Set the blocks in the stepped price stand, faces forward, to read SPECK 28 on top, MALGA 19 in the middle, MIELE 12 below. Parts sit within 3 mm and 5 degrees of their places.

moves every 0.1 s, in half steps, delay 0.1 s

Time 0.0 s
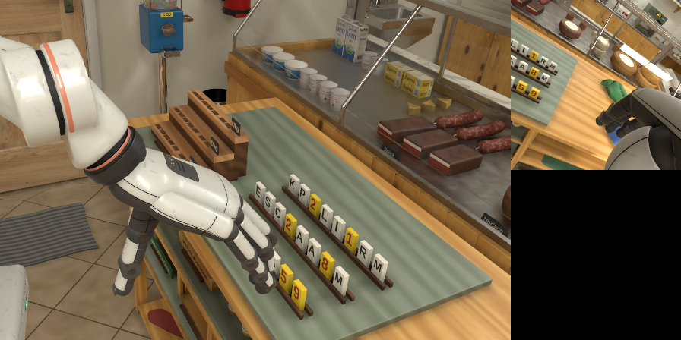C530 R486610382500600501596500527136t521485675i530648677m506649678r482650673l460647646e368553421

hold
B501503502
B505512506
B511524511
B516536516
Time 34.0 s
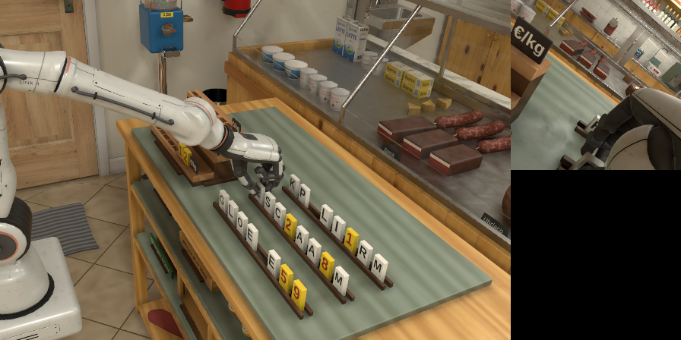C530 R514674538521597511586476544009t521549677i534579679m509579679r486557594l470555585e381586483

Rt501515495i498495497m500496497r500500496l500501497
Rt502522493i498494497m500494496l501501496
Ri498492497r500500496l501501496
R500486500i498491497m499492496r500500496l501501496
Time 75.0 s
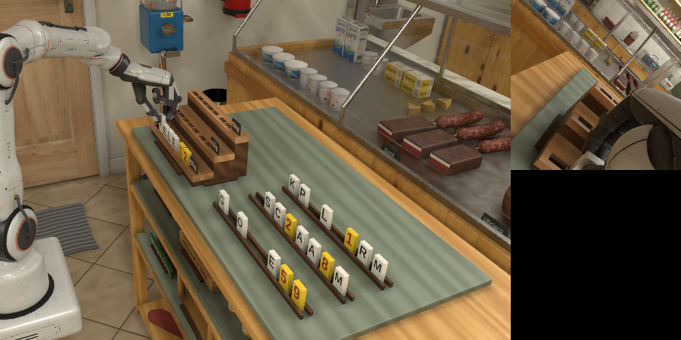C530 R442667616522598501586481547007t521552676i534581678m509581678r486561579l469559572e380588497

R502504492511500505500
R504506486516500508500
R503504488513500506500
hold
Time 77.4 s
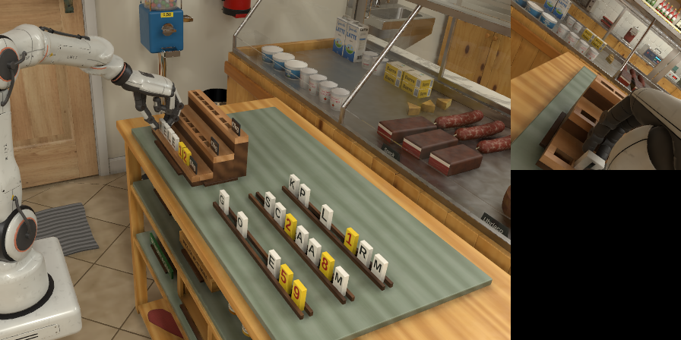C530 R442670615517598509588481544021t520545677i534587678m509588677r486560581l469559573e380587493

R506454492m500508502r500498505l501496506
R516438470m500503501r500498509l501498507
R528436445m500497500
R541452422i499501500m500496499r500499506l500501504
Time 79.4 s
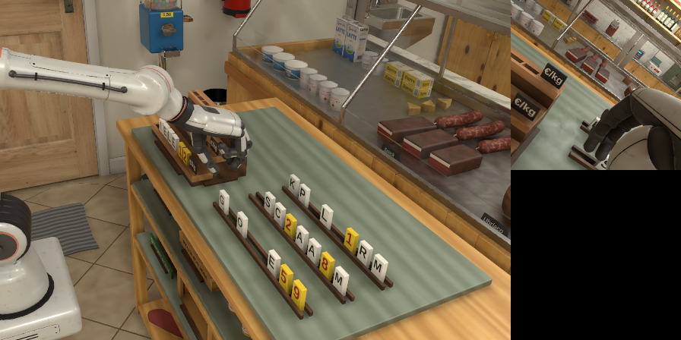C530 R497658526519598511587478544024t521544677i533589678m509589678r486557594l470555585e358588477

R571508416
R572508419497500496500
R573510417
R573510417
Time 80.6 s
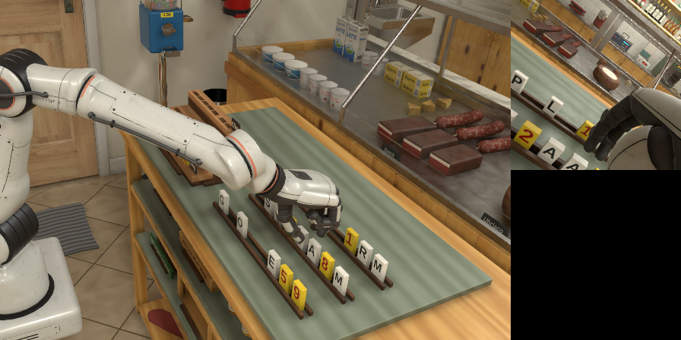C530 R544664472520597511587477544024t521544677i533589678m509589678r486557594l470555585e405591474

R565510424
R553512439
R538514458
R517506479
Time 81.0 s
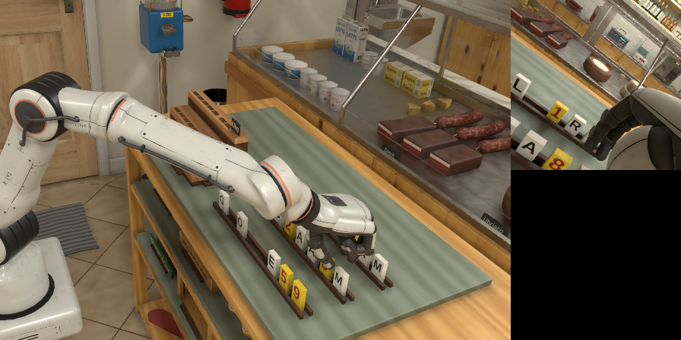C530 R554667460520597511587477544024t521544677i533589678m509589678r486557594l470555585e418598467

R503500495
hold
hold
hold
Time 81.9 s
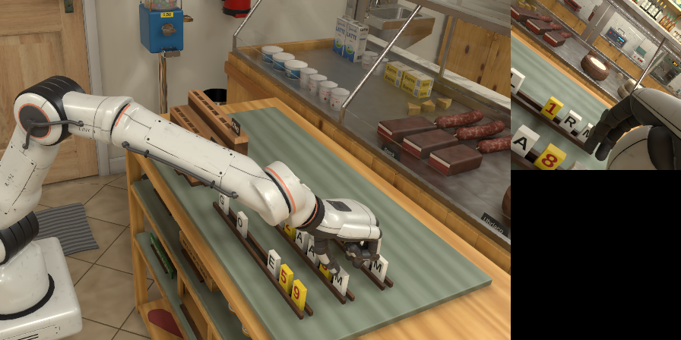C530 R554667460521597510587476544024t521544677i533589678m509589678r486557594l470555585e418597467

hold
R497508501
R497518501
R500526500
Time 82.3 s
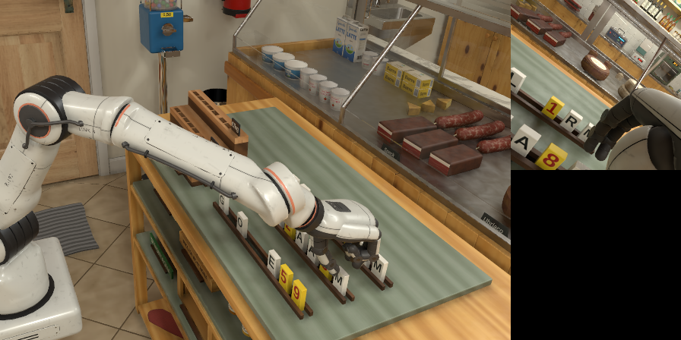C530 R554669460521597511587476544024t521544677i533589678m509589678r486557594l470555585e418598467

R500526500t500503500i500498500m500497500
R498522499501500498500t500505500i500496500m500495500
R497514501t500505500m500495500
Rt500505500i500496500m500495500
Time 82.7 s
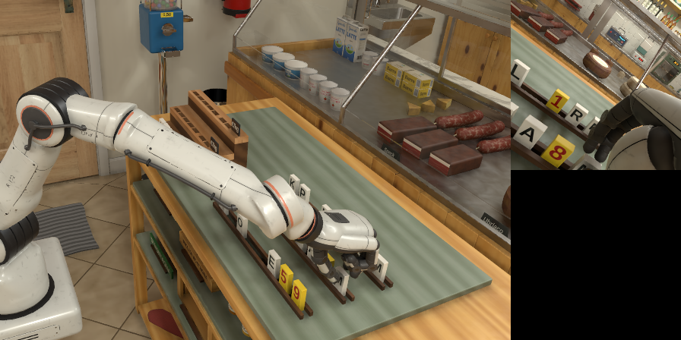C530 R555674460522597511586476544016t522548677i533586678m509585678r486557594l470555585e419598467

R497500501t500505500i500496500m500495500
Rt500505500i500496500m500495500
Rt500500499i500496500m500500499
Rt500503499i501500500m500498499
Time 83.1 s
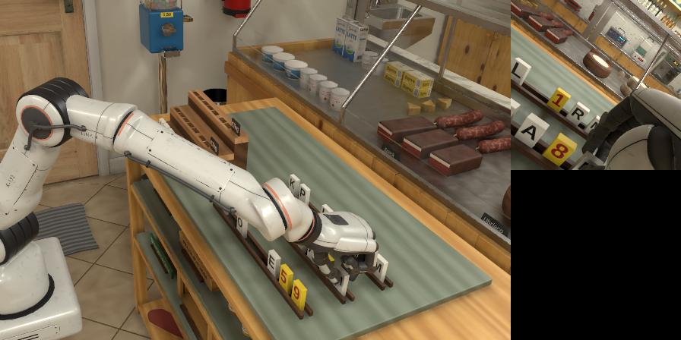C530 R555674460522597511586476544010t522550677i533582678m509581679r486557594l470555585e419598467

Rt500510497i500498499m500495498r500500498l500501498
Rt501517495i499495498m500492497r500500496l501500496
R498494499t502520494i498492497m499490496r500500496l501501496
R497476501i498492497r500500496l501501496
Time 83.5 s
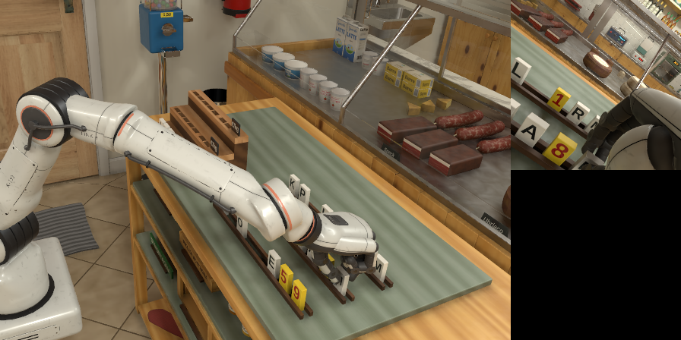C530 R554674460522597511586476544007t522552677i533582678m509581678r486557590l470556581e419598467

R497452501r499500496l501501496
R496422505r499500496
R490404511r500501496l500501497
R481394526r500501496l500500497
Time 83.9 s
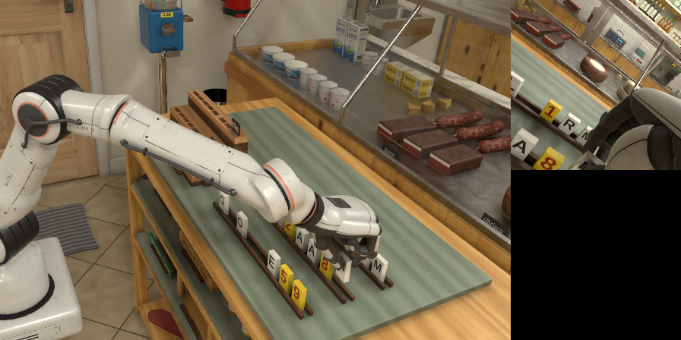C530 R554659461522597511586475544007t522552677i533581678m508580678r486557586l470557577e416596468

R470402541r500501496l500501497
R457420559
R443442573r499501497l500501498
R436464585
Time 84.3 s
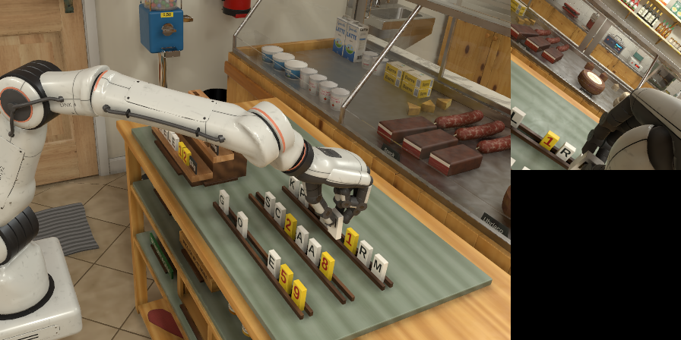C530 R543641475522597511586475544007t522552677i533581678m508580678r486558581l469558573e405591474

R433478590r500502498l500501498
R434488593499500502500
R432488592
R432486592497498501500t501519494r499502499
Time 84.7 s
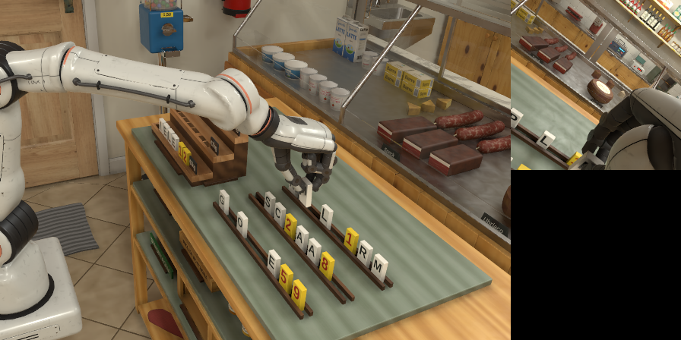C530 R529639495522597510587476544007t522552677i533581678m508580678r486560580l469559572e388587480

R432486592497498501500
R433488590
R434488588499500502500
R432488592498500504500
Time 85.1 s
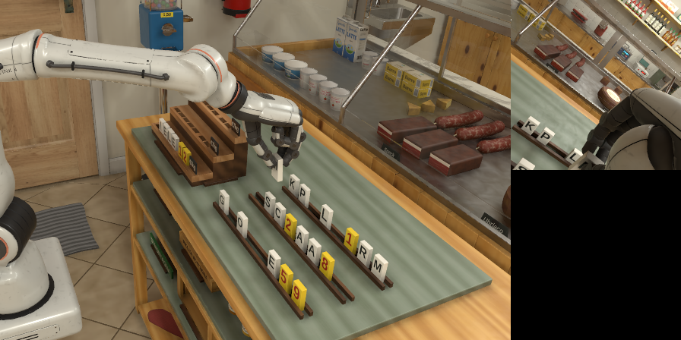C530 R517636513522597508587476544007t522552677i533581678m508580678r485561579l469559572e374586481

R434488593497500501500
R436488589
R433488590499498502500
R432488592
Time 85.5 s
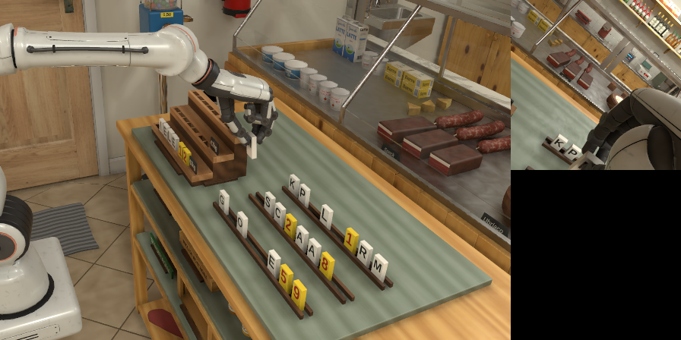C530 R502634533522597506587478544007t522552677i533581678m508580678r485561579l469559572e364587477

R434488593499500502500
R435488591499500502500
R435488591499498502500
R436488589499498502500
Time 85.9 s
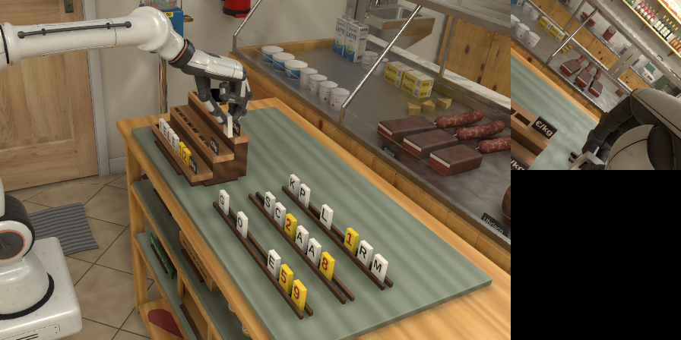C530 R488632553522597504587479545007t522552677i533581678m508580678r485561579l469559572e364588472

R435490591499500502500
R435490591499500502500
R433490590
R433490590499498502500
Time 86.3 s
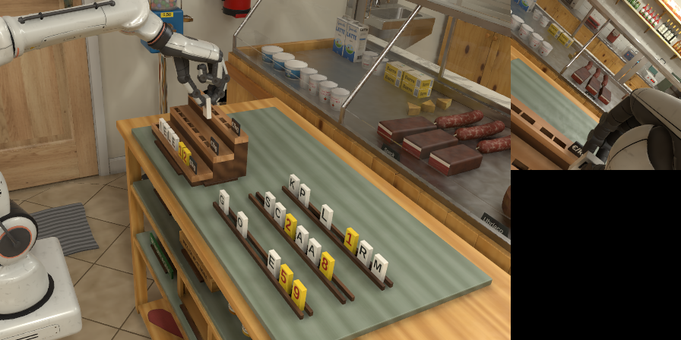C530 R474630573522598503587479544007t522552677i533581678m508580678r485561579l469559572e370587472

R435488591
R435490591498500504500
R436490589496500503500
R435490591
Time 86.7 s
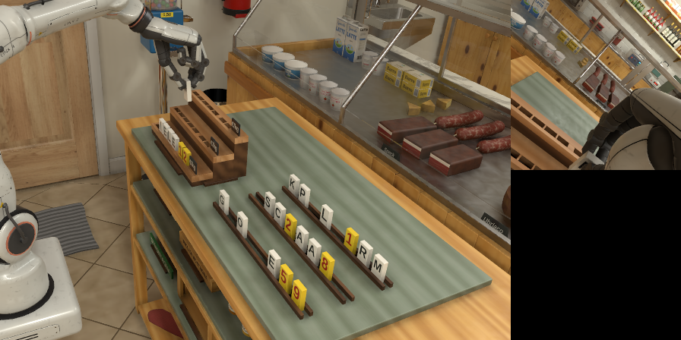C530 R460627593521598500587481545007t522552677i533581678m508580678r485561579l469559572e377586481

R434490588499498502500
R435496586
R437508587499500502500
R446538576
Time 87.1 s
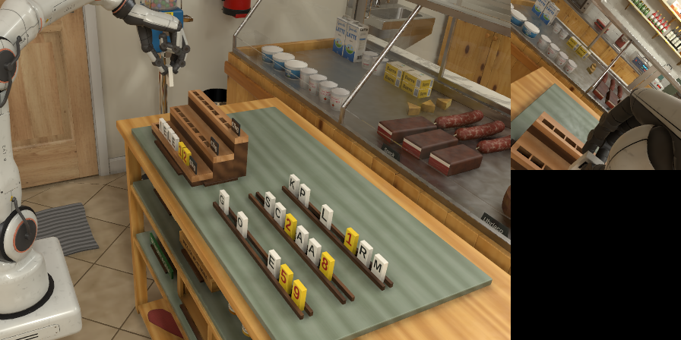C530 R445627613521598499587482545007t522552677i533581678m508580678r485561579l469559572e381587496

R455568563
R469592543502498501500
R479602525
R490606513
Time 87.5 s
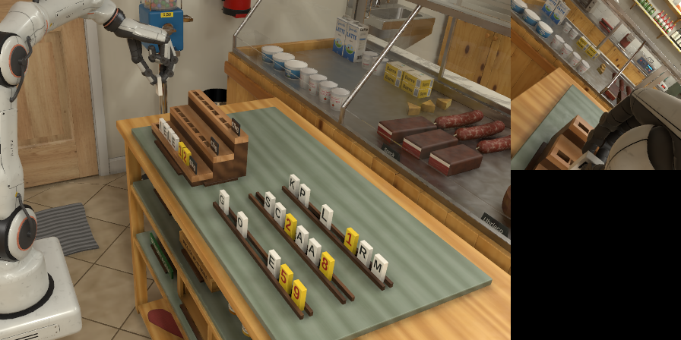C530 R438645624521598498587482545007t522553677i533581678m508580678r485561579l469559572e381589504

R496602505
R498582499
R499554497
R500526496
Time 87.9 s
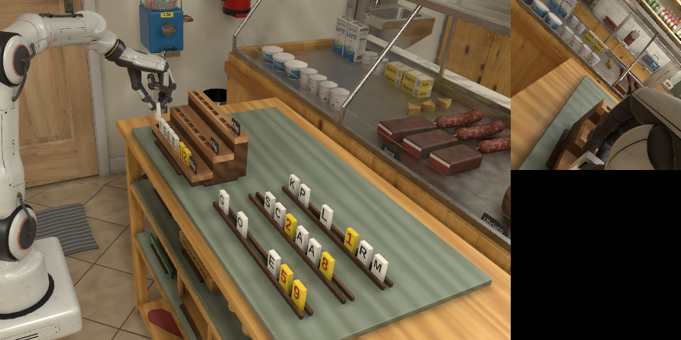C530 R437663625521598499587482545007t522552677i533581678m508580678r485561579l469559572e381590506

R502508496
Rt500519493
hold
hold
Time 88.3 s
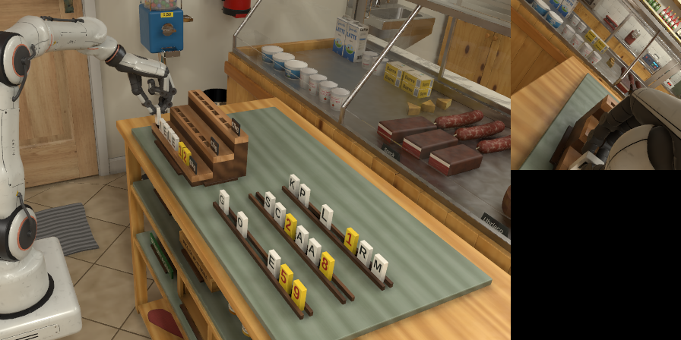C530 R437664625521598499587482545007t521553677i533581677m508580678r485561579l469559572e381590506

R499498497
R500498496
R501500494
hold
hold
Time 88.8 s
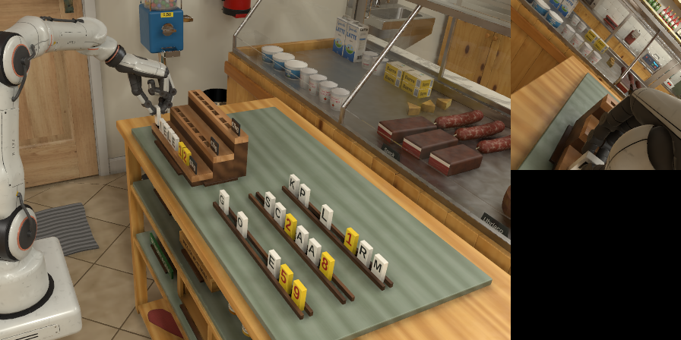C530 R437665625521598499587482545007t521553677i533581677m508580678r485561579l469559572e381589505

hold
R501500498498494499500
R502502496498490499500
R503504495
R502504496
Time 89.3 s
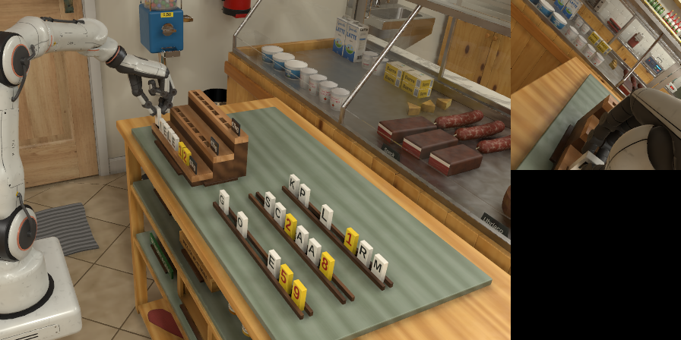C530 R438665625521598499585482549007t521553677i533581677m508580678r485561579l469559572e381589504

R501506498
R500506500
R498506499
R498504499504498502500
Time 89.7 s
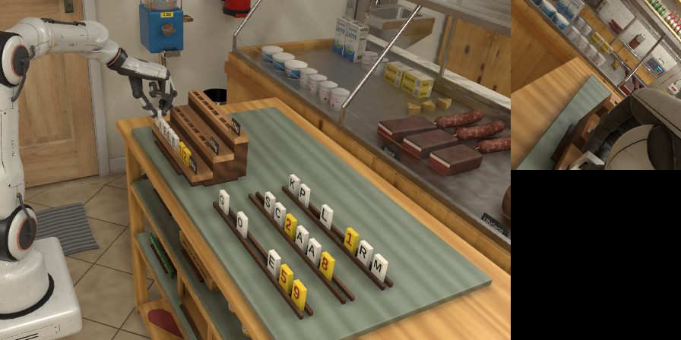C530 R438667625521598499585482549007t521553677i533581677m508580678r485561579l469559572e381589505

R502504492513498506500
R507504486518500509500
R506504487513500506500
hold
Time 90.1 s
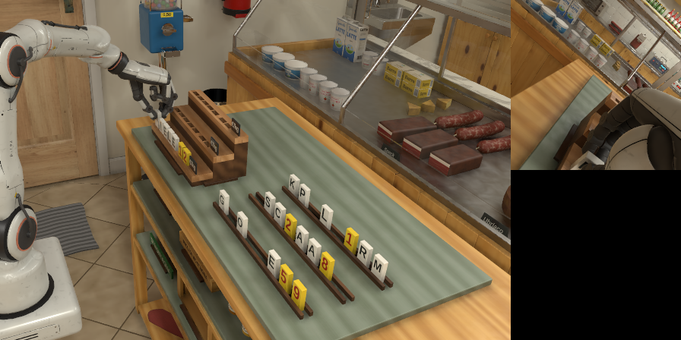C530 R438668624517598508586481548007t521553677i533581677m508580678r485561579l469559572e381588499

hold
hold
hold
hold
R499504497501502498500
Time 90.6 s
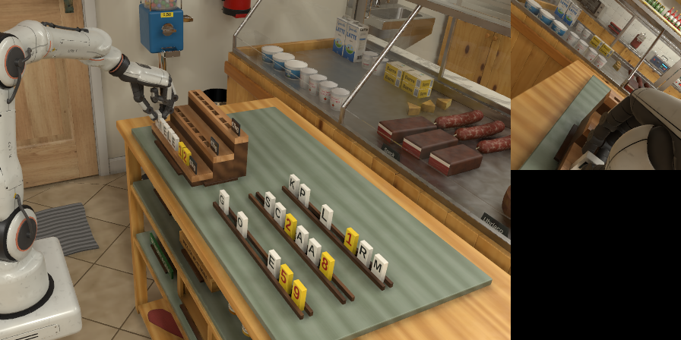C530 R438668624517598509586481548007t521553677i533581677m508580678r485561579l469559572e381588499

R499512497
R499512497
R499508497t500514495i499494498m500494497
Rt500505498i500498499m500498499
